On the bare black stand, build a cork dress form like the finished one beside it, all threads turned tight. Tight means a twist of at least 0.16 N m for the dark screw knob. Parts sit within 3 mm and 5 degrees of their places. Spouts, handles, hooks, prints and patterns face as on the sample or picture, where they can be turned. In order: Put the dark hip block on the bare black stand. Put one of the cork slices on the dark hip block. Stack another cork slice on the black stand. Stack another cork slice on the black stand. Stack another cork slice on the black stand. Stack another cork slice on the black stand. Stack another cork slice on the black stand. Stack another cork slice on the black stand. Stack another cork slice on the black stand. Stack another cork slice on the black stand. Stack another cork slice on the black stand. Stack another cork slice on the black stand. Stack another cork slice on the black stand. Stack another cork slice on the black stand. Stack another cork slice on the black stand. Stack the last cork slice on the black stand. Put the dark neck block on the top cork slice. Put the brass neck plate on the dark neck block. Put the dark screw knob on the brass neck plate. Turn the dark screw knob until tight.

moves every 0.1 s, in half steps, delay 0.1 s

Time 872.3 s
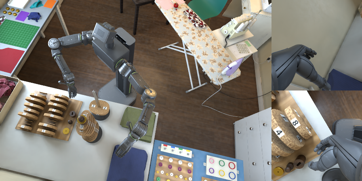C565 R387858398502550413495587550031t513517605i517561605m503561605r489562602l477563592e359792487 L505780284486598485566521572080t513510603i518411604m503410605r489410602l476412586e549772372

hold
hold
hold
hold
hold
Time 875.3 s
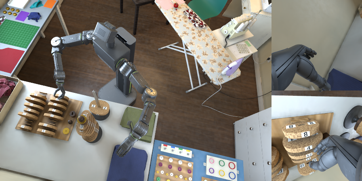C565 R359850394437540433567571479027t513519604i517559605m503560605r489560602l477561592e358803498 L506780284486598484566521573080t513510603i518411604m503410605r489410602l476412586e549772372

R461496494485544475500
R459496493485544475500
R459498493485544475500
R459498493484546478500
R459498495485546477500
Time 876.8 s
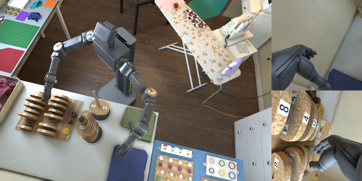C565 R333850389426566487536523410027t513519604i517559605m503560605r489560602l477561592e362811490 L506780284486598484565521573080t513510603i518411604m503410605r489410602l476412586e549772372

R455496496485546475500
R457496495483544476500
R455496496484544478500
R455496494484544478500
R455496494485544477500
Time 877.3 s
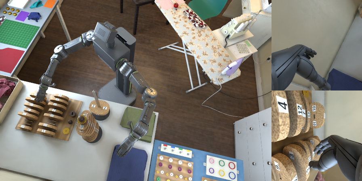C565 R325850388436577501509509401027t513519604i517559605m503560605r489560602l477561592e365812484 L506780284486598484565521573080t513510603i518411604m503410605r489410602l476412586e549772372

R459496495485540477500
R464496495488536480500
R473496499490528486500
R480498501493520489500
hold
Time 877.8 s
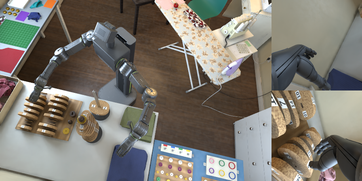C565 R318850387449586509484501401027t513519604i517559605m503560605r489560602l477561592e367811477 L506780284486598484565521573080t513510603i518411604m503410605r489410602l476412586e549772372

hold
R499498502
hold
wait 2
R495514505500502500500
R491530506
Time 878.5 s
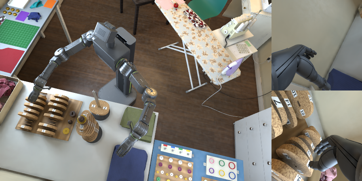C565 R317850387451587510481500402027t513519604i517559605m503560605r489560602l477561592e368811476 L506780284486598484565521573080t513510603i518411604m503410605r489410602l476412586e549772372

R488548508
R486556508
R488552508
R488544508
R493532506
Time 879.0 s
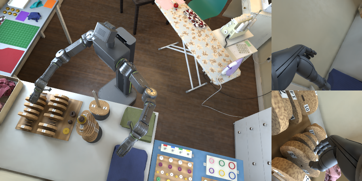C565 R314859387452587510480500402027t513519604i517559605m503560605r489560602l477561592e370813474 L506780284486598484566521573080t513510603i518411604m503410605r489410602l476412586e549772372

R495522505
hold
hold
hold
Rt500503500i500498500m500497500r500497500l500498500
Rt500505500i500495500m500495500r500495500l500496500
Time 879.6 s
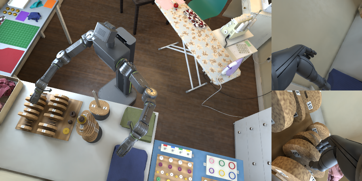C565 R313863388452587510480500402027t513519604i517559605m503560605r489560602l477561592e371815473 L506780284486598484565521573080t513510603i518411604m503410605r489410602l476412586e549772372

Rt500505500m500495500r500495500l500495500
Rt500504500i500495500m500495500r500495500l500495500
Rt500499500i501500500m500495500r500495500l500494500
Rt500505498i500498499m500499499r500495500l500495500
Rt501515496i500494498m500498499r500498499
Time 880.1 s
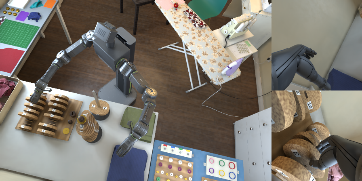C565 R313863388452587510480500402020t513522605i517554606m503554606r489553603l477554592e371815473 L506780284486598484565521573080t513510603i518411604m503410605r489410602l476412586e549772372

Rt502523492i499490497m500497498r500497499
Rm500496498
Rt502521493i500490497m501494498l500499500
Ri500489497r501495498
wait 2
R501494504
R501486504
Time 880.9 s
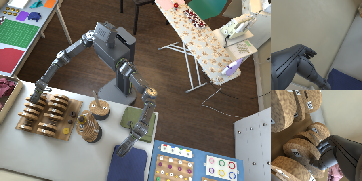C565 R313863388452587510480500402017t513524604i518553605m504554605r489553602l477550592e371815473 L506780284486598485565521573080t513510603i518411604m503410605r489410602l476412586e549772372

R501474504
R503458503
R511446501500494506500
R517438502503490512500
R527434501505480519500e479482529
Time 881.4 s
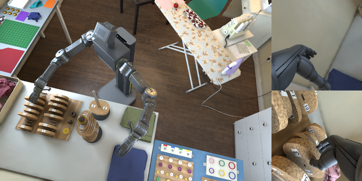C565 R314857388450586510482500402017t513524604i518553605m504554605r489553602l477550592e370813474 L506780284486598485566521573080t513510603i518411604m503410605r489410602l476412586e549772372

R536432503509474525500e476480534
R542434503510468530500t500520493m500495498r500497499
R546436502511466532500
R549436503511464534500
R551438503511464534500
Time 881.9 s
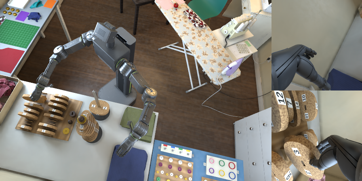C565 R320844387434575503500504400017t514524604i518554605m504553605r489552602l477550592e365810481 L506780284486598485566521573080t513510603i518411604m503410605r489410602l476412586e549772372

R551438505512464536500
R555442506511464534500
R555442506511464534500
R556444508511464534500
R556444508512462536500
